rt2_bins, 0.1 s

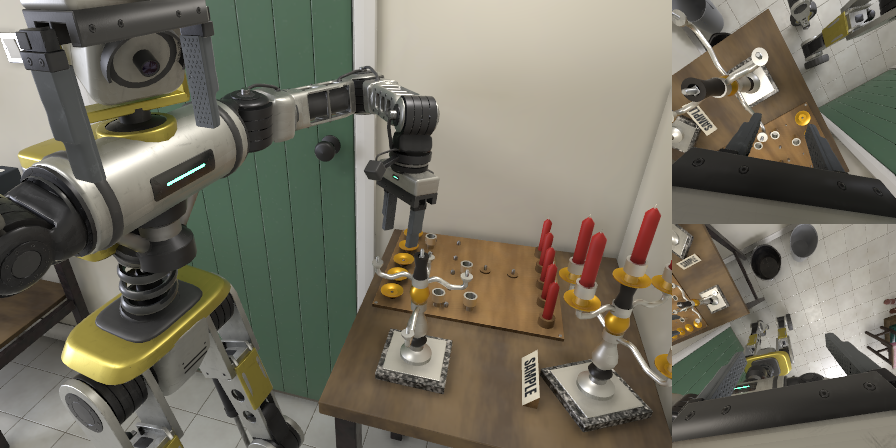R 286 -187 533, 0 0 -100, 0 -100 0, 110. L 328 264 212, -6 -10 -99, -83 56 -1, 61. Base. Camera 571 -433 648, -41 77 -50, 89 45 -3

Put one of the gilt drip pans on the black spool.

0 128 128 128 128 128 128 0 122 137 110 124 131 141 113 128 128 128
